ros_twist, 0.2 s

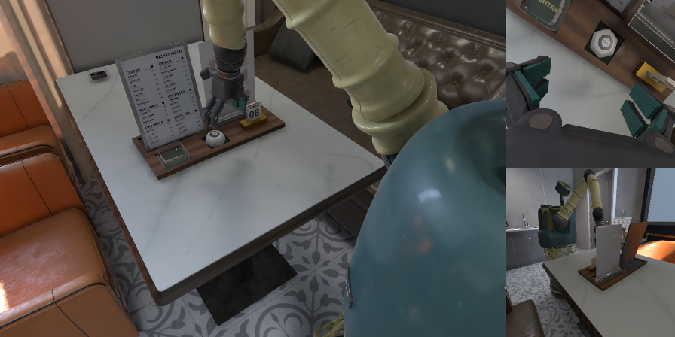R 521 -559 153, 15 -8 -98, -53 -85 -1, 112. Base. Camera 304 289 718, 12 -74 -67, -99 -14 -2

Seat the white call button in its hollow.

twist: {linear: {x: -0.080, y: 0.088, z: 0.059}, angular: {x: 0.00, y: 0.00, z: 0.00}}
gripper: {position: 0.112}
cmd_vel: {linear: {x: 0.000, y: 0.000}, angular: {z: 0.00}}
